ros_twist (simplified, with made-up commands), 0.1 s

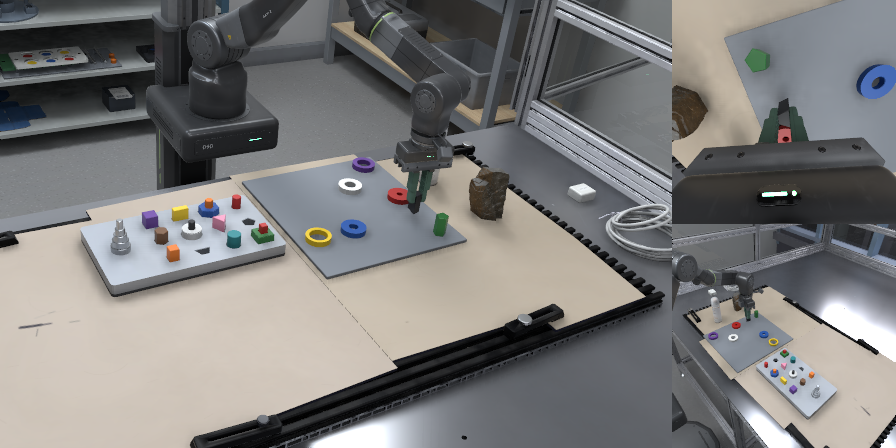R 691 181 895, 0 0 -100, -14 -99 0, 15. Base. Camera 1816 -758 1732, -70 47 -54, 49 86 10

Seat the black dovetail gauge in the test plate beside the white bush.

twist: {linear: {x: -0.009, y: -0.263, z: 0.069}, angular: {x: -0.01, y: 0.00, z: -0.84}}
gripper: {position: 0.000}
cmd_vel: {linear: {x: 0.000, y: 0.000}, angular: {z: 0.00}}
